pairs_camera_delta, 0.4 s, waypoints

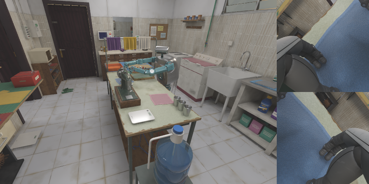R -263 -242 2096, 0 89 46, -82 26 -50, 56, tips 15 11 125, 21 82 125, 4 82 125. L -190 -167 1952, -2 89 46, 97 -10 23, 55, tips 15 -12 124, 21 -82 125, 4 -82 125. Base. Camera 1576, 1 -89 -46

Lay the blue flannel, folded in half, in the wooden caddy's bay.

R: position x=-2 y=+6 z=+1 rotation rx=-0.7 ry=-0.6 rz=+1.1 grip=+1 thumb thumb_x=+0 thumb_y=+0 thumb_z=-1 index index_x=+0 index_y=+0 index_z=+0 middle middle_x=+0 middle_y=+0 middle_z=+0 | L: position x=+0 y=+8 z=+2 grip=+1 thumb thumb_x=+0 thumb_y=+0 thumb_z=+0 index index_x=+0 index_y=+0 index_z=+0 middle middle_x=+0 middle_y=+0 middle_z=+0 | base forward=+0 left=+0 turn_left=+0.0
